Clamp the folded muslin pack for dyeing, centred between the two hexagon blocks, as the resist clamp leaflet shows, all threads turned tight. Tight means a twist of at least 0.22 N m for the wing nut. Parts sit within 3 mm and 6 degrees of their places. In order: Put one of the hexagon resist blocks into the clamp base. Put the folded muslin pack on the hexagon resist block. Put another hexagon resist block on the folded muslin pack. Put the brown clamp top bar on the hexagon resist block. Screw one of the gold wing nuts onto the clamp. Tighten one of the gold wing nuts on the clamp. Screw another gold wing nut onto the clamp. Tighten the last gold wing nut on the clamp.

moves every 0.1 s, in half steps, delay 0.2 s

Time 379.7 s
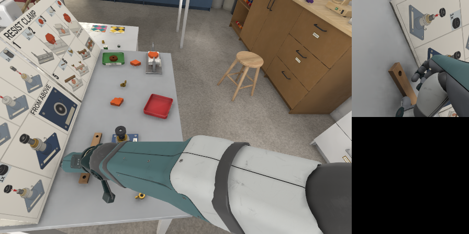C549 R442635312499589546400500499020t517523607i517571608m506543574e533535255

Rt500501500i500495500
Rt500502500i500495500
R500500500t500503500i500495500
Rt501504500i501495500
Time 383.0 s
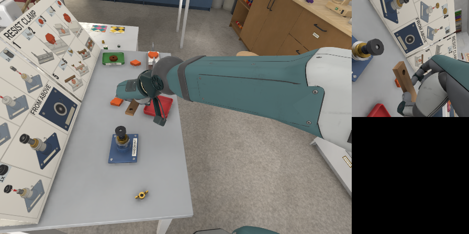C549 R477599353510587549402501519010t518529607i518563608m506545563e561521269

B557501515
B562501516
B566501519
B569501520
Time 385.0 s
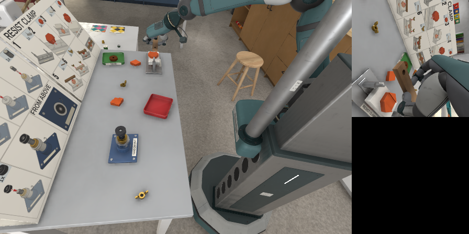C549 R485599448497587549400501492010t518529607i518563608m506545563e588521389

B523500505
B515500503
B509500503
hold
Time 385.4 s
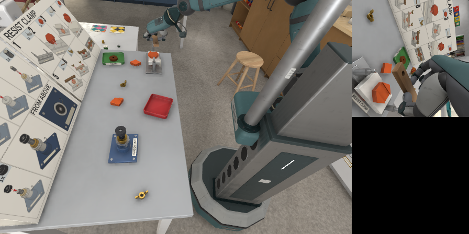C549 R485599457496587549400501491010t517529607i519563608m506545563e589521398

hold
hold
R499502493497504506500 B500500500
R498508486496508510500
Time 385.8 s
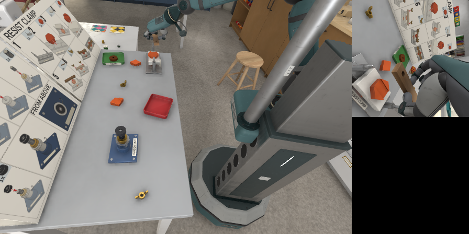C549 R484599458496587549400501490010t517529607i519563608m506545563e589521399

R496526482493508513500
R496544484494508511500
R496550490496504507500
R499542496498502504500
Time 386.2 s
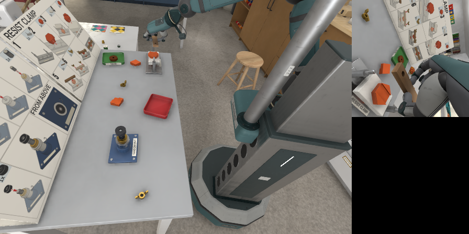C549 R484603455492588546400493495010t517529607i519563608m506545563e588521399

R500524497
hold
hold
hold
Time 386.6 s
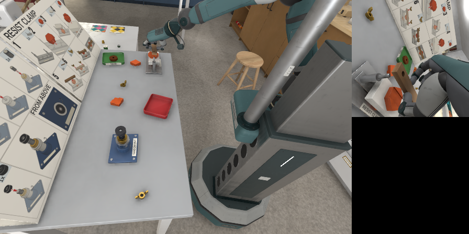C549 R483610454490589545400491497010t517529607i519563608m506545563e586523399

hold
R500502500503498500500
R500506500
R500510500
R501510501
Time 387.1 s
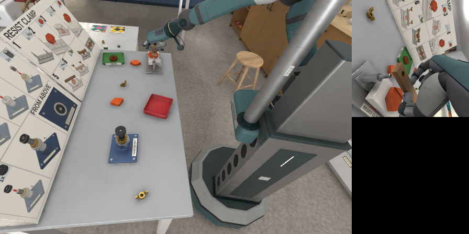C549 R483611454490588546401491496010t517529607i519563608m506545563e586523400

R501512501t502510495
R500512500
R500512500
R500510500
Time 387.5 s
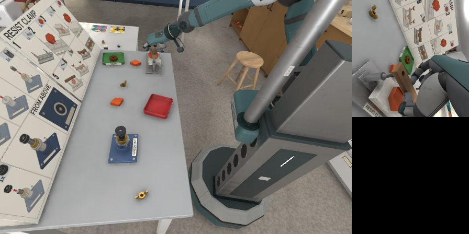C549 R483613454490588546401491496010t518529607i519563608m506545563e585523400

R501512499
R500514500
R500512500
R500512500
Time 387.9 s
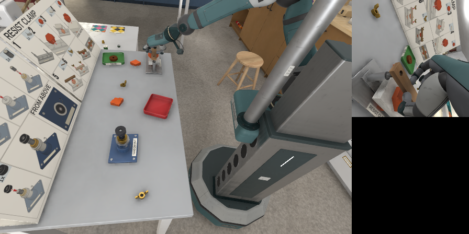C549 R483616454490588546401491496010t518529607i519563608m506545563e584524400

R500512500
R500512500
R500512500
R500512500
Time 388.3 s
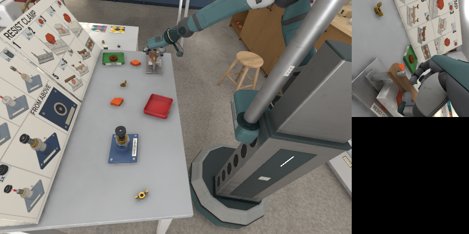C549 R483618454490588546401491496010t518529607i519563608m506545563e583525401

R500500500
hold
hold
hold
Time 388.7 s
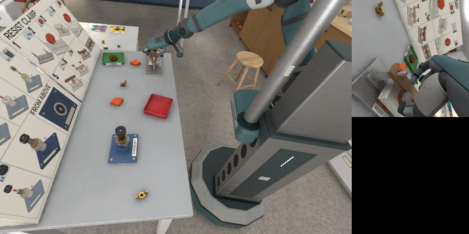C549 R483618454490588546401491496010t518529607i519563608m506545563e583525401

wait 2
R499498501497500494500
R497496500493496479500
R497496500491496473500
R497500500
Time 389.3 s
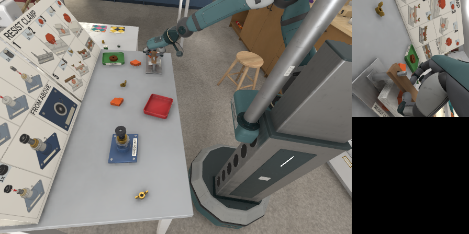C549 R483618454495589544400497495010t518529607i519563608m506545563e582525401

R499502499497498494500
hold
R501502499500500500500
R503502500
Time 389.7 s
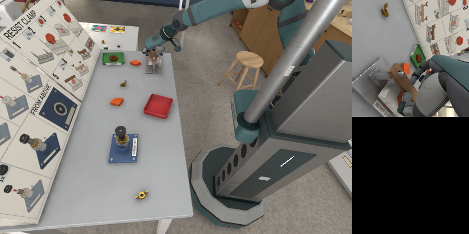C549 R483618454502591542400505493010t518529607i519563608m506545563e581527402

hold
R501502501
R499502501
hold
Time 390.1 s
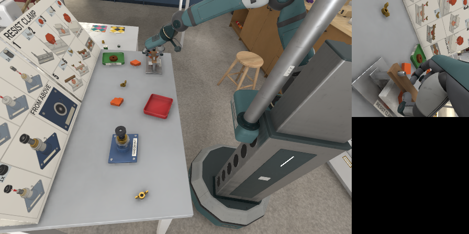C549 R483619454501591542400505493010t518529607i519563608m506545563e581527402

R499502499
R500502497
R501504499
R501506499t502511495
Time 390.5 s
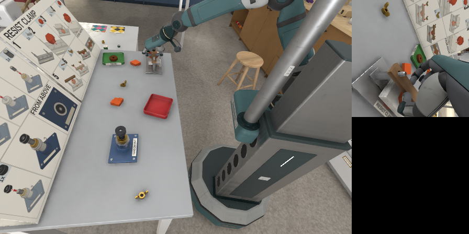C549 R483619454501591542400504493010t518529607i519563608m506545563e581527402

R501508499
R501510499
R501514499
R501510501
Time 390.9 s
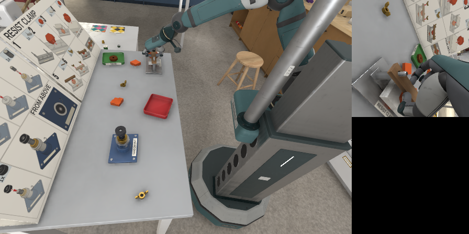C549 R483620454501591542400504493010t518529607i519563608m506545563e580527402

R501510501
R500500500
hold
hold
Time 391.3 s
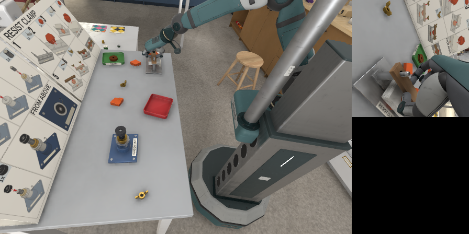C549 R483621453501591542400504493010t518529607i519563608m506545563e580527402

hold
hold
hold
R500500500
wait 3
Rt502508497i501491496
Rt500502499i500497499
R501500501t500499500i500501500
Rt500496501i500504500
Rt500494500i500507500m500500501
Rt499493500i498507499m500499505
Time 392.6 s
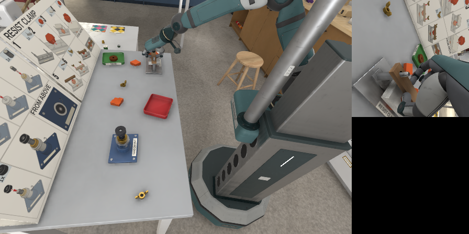C549 R483620453501591542400504493012t518528608i519564608m506545563e580527402

Rt499498499m500498507
Ri498501500m500499507
Rt500502499m500500506
hold
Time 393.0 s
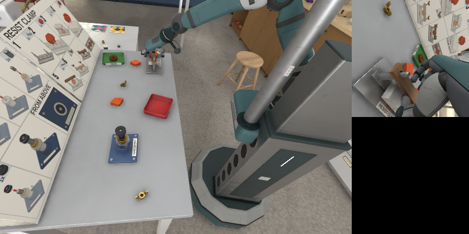C549 R483621453501591542400504493021t517522607i517571607m506543569e580528402

R500496500
R501482499
R501468499
R500464500m500500501
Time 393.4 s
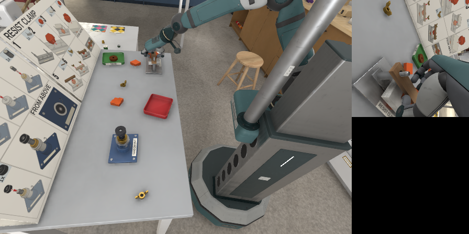C549 R483620454501591542400504493019t517523607i517570608m506543574e581527402

R500470500
R500482500
hold
hold
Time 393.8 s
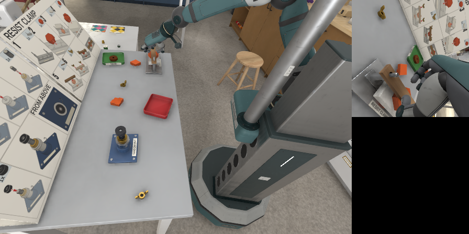C549 R483613453501591542400504493019t517523607i517570608m506543574e583525401

hold
Rt500499501i500502502
Rt500494509i498509511
Rt501481516i498522516
Rt501471515i499529512
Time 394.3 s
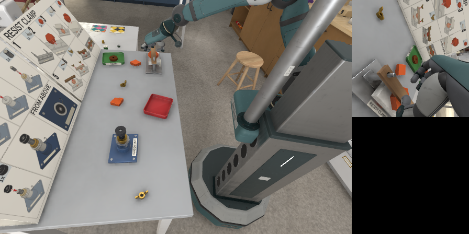C549 R483613454501591542400504493022t517522609i516574612m506543574e583525401

Rt499472507i501523504
Rt499484501
Rt497493499i500504499
hold
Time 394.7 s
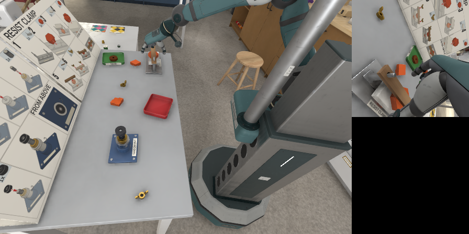C549 R483613454501591542400504493069t517490624i515605624m506543574e583525401

Ri500501500
Rt500499500
hold
R499492496
R492472486500498500500
R478458468499496501500t500511502i500491502
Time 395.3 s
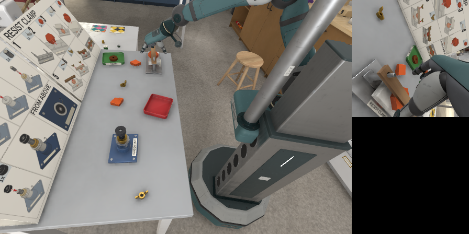C549 R483613453501591542400504493072t515488623i515606624m506543574e583525401

R460460444496494501500t500514502i500488502
R448472425493492501500t500513501i500487501
R441484415493492501500t500508500i500489500
R440494414493492501500i500489500
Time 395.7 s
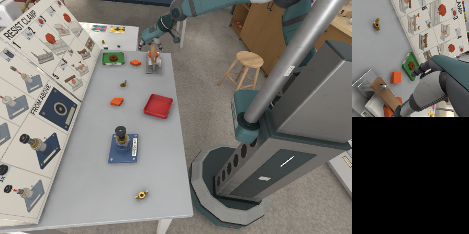C549 R477606445499592540401504490057t515497625i515595626m506543574e582525398

R438502412494492503500t500503498i500489500
R438512412493492504500t500509500i500489500
R441524415493492501500t500511500i500489500
R447542421493494501500t500511500i500495500
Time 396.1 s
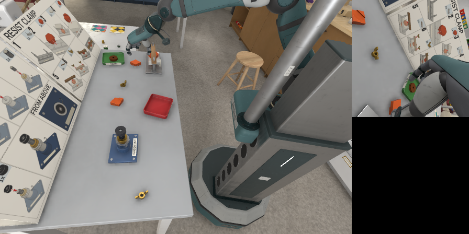C549 R464605428496594535401502484043t515505624i515581626m506543574e575529393

R459566437496496501500t500509500i500494500
R471576455497496503500t500509500
R485570476499498501500t500501500i500494499m500500499
R495552489t500501500i500499500m500501500
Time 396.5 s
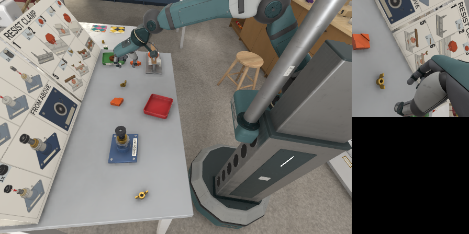C549 R454616413494595531402501480025t515518625i516572626m506543574e566536390

R500524497t500504499i500496499
R501506499t501512498i501490498m500500498
Rt500502500i500499500m499500500
Rt500499501i499504501m500500501
